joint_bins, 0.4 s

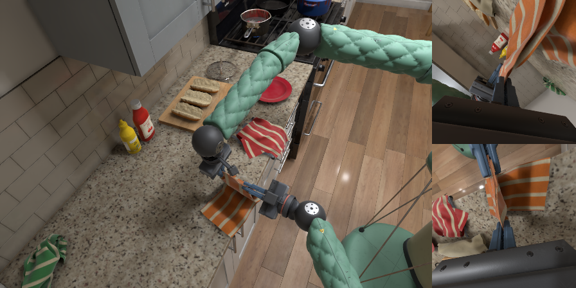R joints 99 18 -103 78 100 -92 -92, 877 -11 582, -9 -17 -98, 49 85 -19, 3. L joints 72 48 -91 122 -18 -46 -56, 790 44 584, 87 -50 -7, 40 77 -50, 3. Torso joints 716. Base. Camera 789 517 1366, 11 -64 -76, -99 -7 -8

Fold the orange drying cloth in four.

121 106 126 98 129 115 126 0 110 139 145 117 121 160 166 2 128 128 128 128
